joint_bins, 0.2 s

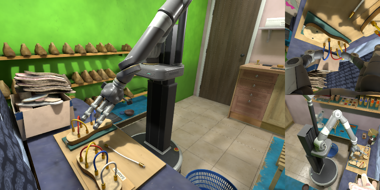R joints -72 48 -47 122 0 17 -8, 547 125 145, 39 -37 -84, 78 61 9, 51, tips 0 -38 159, 30 125 157, 0 36 162, -30 125 157. Torso joints 798. Base. Camera 861 732 498, -66 -66 -36, -71 70 3

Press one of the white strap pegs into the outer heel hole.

147 110 139 120 140 149 143 85 128 128 128 128 128 128 128 128 128 128 128 128 128 128 128 128
